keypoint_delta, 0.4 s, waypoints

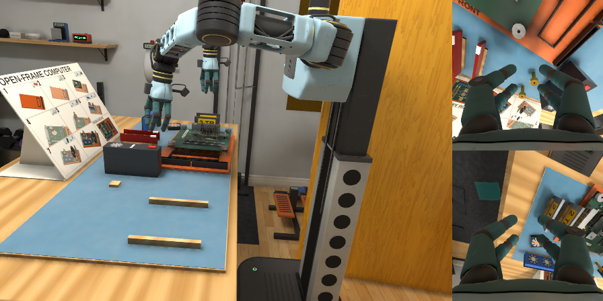R -61 228 1355, 0 100 -1, 31 -1 -95, 30, tips 19 -23 131, 19 23 131, -19 23 131, -19 -23 131. L -204 278 943, -15 99 -7, 46 0 -89, 34, tips 19 25 131, 19 -25 131, -19 -25 131, -19 25 131. Base. Camera 396, 2 35 94, 100 -6 0

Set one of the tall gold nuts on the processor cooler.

R501500500498500499498499499t500500500i500500499m500500500r500500500 L436531448517500494492501488t500500500i500500500m500500500r500500500 B500500499
